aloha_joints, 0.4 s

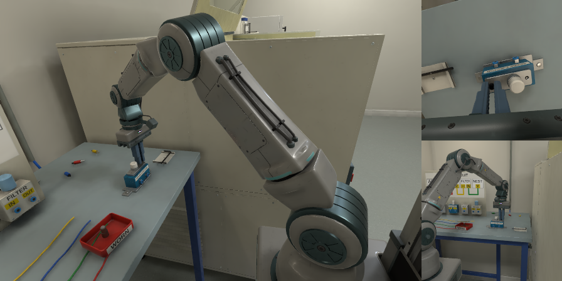R joints 20 38 -13 82 9 61 -24, 573 -281 70, 0 0 -100, 20 98 0, 8. Torso joints 501. Base. Camera 184 312 453, 20 -87 -44, -98 -20 -5
[0.351, 0.661, -0.234, 1.429, 0.165, 1.067, -0.418, 0.07, 0.501, 0.000, 0.000, 0.000]

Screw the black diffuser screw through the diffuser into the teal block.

[0.231, 0.687, -0.425, 1.429, 0.299, 1.085, 0.348, 0.00, 0.501, 0.000, 0.000, 0.000]
